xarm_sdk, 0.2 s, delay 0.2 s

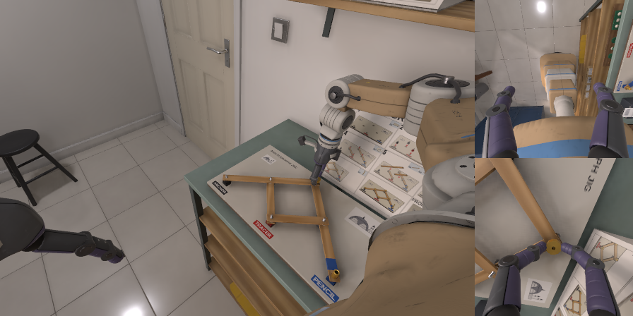R 314 -597 68, -1 0 -100, 24 -97 0, 21, tips 0 -20 146, 0 18 147. L 283 48 350, -1 0 -100, 0 -100 0, 126, tips 0 75 146, 0 -74 147. Base. Head -40 42. Camera 81 -57 637, 57 -48 -67, -64 -77 0
right.set_servo_cartesian([314.5, -597.1, 68.4, -180.0, 0.3, 14.0])
right.set_gripper_position(145)
right.move_thumb(0.0, -19.6, 145.8)
right.move_index(0.0, 18.4, 146.6)
left.set_servo_cartesian([283.4, 48.1, 350.1, -179.8, 0.5, 0.1])
left.set_gripper_position(850)
left.move_thumb(0.0, 74.5, 146.0)
left.move_index(0.0, -74.0, 146.6)
base.move(0.0, 0.0, 0.0)
head.move(-40.1, 42.1)

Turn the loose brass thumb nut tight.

right.set_servo_cartesian([314.5, -597.3, 68.2, -180.0, 0.3, 14.0])
right.set_gripper_position(212)
right.move_thumb(0.0, -24.6, 145.8)
right.move_index(0.0, 23.8, 146.1)
left.set_servo_cartesian([283.5, 47.8, 350.1, -179.8, 0.5, 0.1])
head.move(-40.0, 42.1)
